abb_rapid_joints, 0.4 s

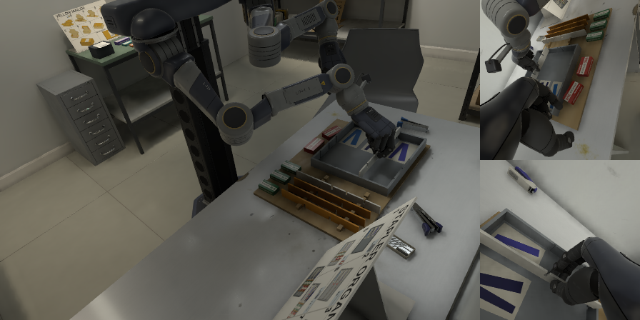R joints -3 62 -68 63 19 -76 64, 612 59 802, 7 -1 -100, 100 -3 7, 0, tips 16 39 124, 24 53 125, 6 54 125, -10 43 56, -22 42 50. L joints -43 85 94 129 -54 -113 -125, 359 202 881, 0 0 -100, -70 71 0, 24, tips 15 -20 124, 15 -75 126, 6 -43 75, -10 -40 66, -21 -39 60. Torso joints 489. Base. Camera 894 -674 1397, -61 50 -61, 72 68 -16
T_ROB_R: MoveAbsJ [-3.1,62.3,-67.8,63.2,18.5,-75.8,63.7], vmax, fine, tool0;
T_ROB_R: g_MoveTo 0.0;
T_ROB_R: Set_thumb [15.6,38.7,123.8];
T_ROB_R: Set_index [24.1,53.0,125.3];
T_ROB_R: Set_middle [6.1,53.5,125.2];
T_ROB_R: Set_ring [-10.0,43.1,55.7];
T_ROB_R: Set_little [-21.9,42.1,50.5];
T_ROB_L: MoveAbsJ [-42.9,85.2,93.6,128.8,-54.1,-113.5,-124.9], vmax, fine, tool0;
T_ROB_L: g_MoveTo 24.2;
T_ROB_L: Set_thumb [15.0,-19.9,124.0];
T_ROB_L: Set_index [15.3,-74.7,125.6];
T_ROB_L: Set_middle [6.1,-43.4,74.7];
T_ROB_L: Set_ring [-9.9,-40.1,66.4];
T_ROB_L: Set_little [-20.9,-39.3,59.6];
Set_torso [489.4];
Set_base [0.0,0.0,0.0];

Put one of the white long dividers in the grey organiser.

T_ROB_R: MoveAbsJ [-2.9,60.6,-68.1,62.3,17.9,-73.4,63.5], vmax, fine, tool0;
T_ROB_R: Set_thumb [15.7,45.6,121.8];
T_ROB_R: Set_index [23.1,49.1,124.3];
T_ROB_R: Set_middle [6.1,49.4,123.0];
T_ROB_R: Set_ring [-10.1,43.4,55.5];
T_ROB_R: Set_little [-21.3,41.7,50.8];
T_ROB_L: g_MoveTo 23.7;
T_ROB_L: Set_thumb [15.2,-19.7,124.0];
T_ROB_L: Set_index [14.7,-74.5,124.9];
T_ROB_L: Set_middle [6.0,-42.8,74.3];
T_ROB_L: Set_ring [-10.0,-40.1,66.5];
T_ROB_L: Set_little [-21.2,-38.9,60.0];
Set_base [0.0,0.2,0.0];
